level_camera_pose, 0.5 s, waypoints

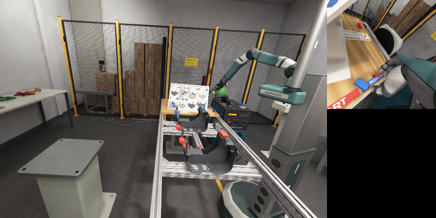R 578 387 1550, -3 100 -2, -43 1 90, 42, tips 15 18 124, 21 75 125, 4 75 125. Base. Camera 517, 2 34 94, 100 -5 0
R644597637497600498457501590042t500500500i500500500m500500500 B500500500

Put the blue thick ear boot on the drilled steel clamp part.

R641621635498600499453500589042
